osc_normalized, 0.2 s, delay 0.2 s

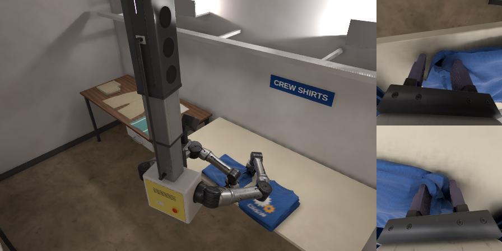R 621 -273 20, 0 18 -98, 3 -98 -18, 37. L 390 -208 19, 9 15 -98, 51 84 18, 48. Base. Camera -914 -742 1529, 70 46 -55, 51 -86 -7

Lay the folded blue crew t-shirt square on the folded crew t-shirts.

[0.000, 0.024, -0.002, 0.004, -0.002, -0.001, 0.55, 0.014, 0.021, -0.002, 0.003, -0.001, 0.000, 0.50, 0.000, 0.000, 0.000]
